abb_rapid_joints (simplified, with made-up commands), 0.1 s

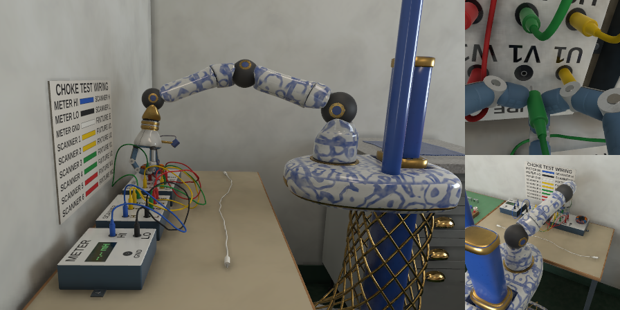R joints 25 67 45 59 -33 61 -56, 691 -2 891, 9 20 -98, 39 89 22, 5, tips 0 -20 133, 6 2 133, -4 -1 134. Torso joints 564. Base. Camera 443 1138 1210, -4 -98 -21, -100 3 3
MoveAbsJ [24.8,67.4,44.7,58.9,-33.1,61.0,-55.6], v10, fine, tool0;
g_MoveTo 4.6;
Set_thumb [0.0,-20.4,132.9];
Set_index [6.0,2.0,133.3];
Set_middle [-4.1,-0.8,133.6];
Set_torso [563.9];
Set_base [0.0,0.0,0.0];

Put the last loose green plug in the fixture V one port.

MoveAbsJ [25.0,68.0,44.3,59.7,-33.4,59.4,-55.6], v80, fine, tool0;
g_MoveTo 6.1;
Set_thumb [0.0,-11.9,128.4];
Set_index [-8.1,-4.5,124.3];
Set_middle [9.9,-5.3,123.6];
Set_base [0.0,-0.2,0.0];
